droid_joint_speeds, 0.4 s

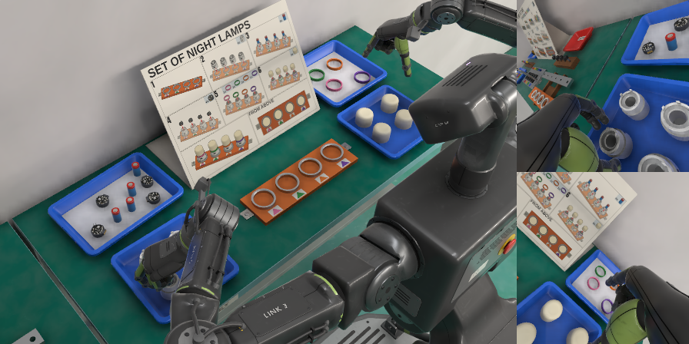R joints 103 77 -79 120 84 -78 34, 432 -308 171, 0 0 -100, 98 18 0, 72, tips 15 -12 123, 15 106 124, 6 43 74, -10 40 66, -21 39 60. L joints -13 101 10 136 60 -90 107, 352 408 57, -1 0 -100, -56 -83 1, 50, tips 15 -13 125, 24 -78 125, 6 -78 125, -10 -40 66, -22 -39 59. Torso joints 287. Base. Camera -256 712 1106, 50 -44 -75, -66 -75 0

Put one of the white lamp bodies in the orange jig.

[0.00, 0.00, 0.00, 0.00, 0.00, 0.00, 0.00, 0.25, 0.000, 0.000, 0.000, 0.000, 0.000, 0.000, 0.000, 0.000, 0.000, 0.000, 0.000, 0.000, 0.000, 0.000, 0.000, -0.06, 0.01, 0.00, 0.01, -0.04, 0.03, 0.04, 0.61, 0.000, -0.014, 0.000, 0.000, 0.016, 0.000, 0.002, 0.016, 0.000, 0.000, 0.000, 0.000, 0.000, 0.000, 0.000, 0.000, 0.000, 0.000, 0.000]
